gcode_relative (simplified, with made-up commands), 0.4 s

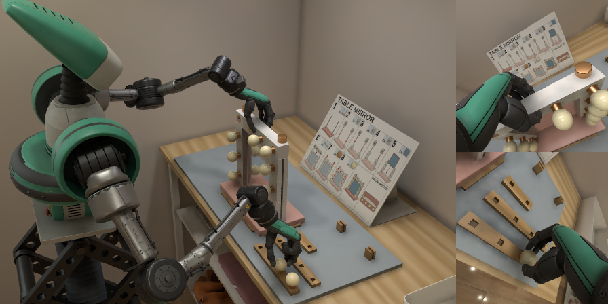R 460 -323 64, -20 -26 -94, 98 -6 -19, 26, tips 15 26 124, 24 67 125, 6 67 126, -10 40 62, -21 39 56. L 561 -1 301, 0 -19 -98, -100 0 0, 30, tips 16 -28 123, 21 -73 126, 4 -74 127, -12 -74 122, -27 -74 109. Base. Camera -106 -1275 1026, 35 80 -49, 91 -41 -2

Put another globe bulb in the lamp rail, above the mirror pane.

T1 G91 G1 X-3.8 Y49.5 Z46.0 A-2.8 B-10.9 C2.1 S11.4
T1 M100 (ring) 0.1 -0.1 -3.1
T1 M100 (little) -0.5 0.9 -3.3
T2 G91 G1 X0.0 Y0.0 Z0.0 A0.0 B0.0 C0.0 S15.3
T2 M100 (thumb) -0.1 1.0 0.9
T2 M100 (index) -0.3 -1.1 0.0
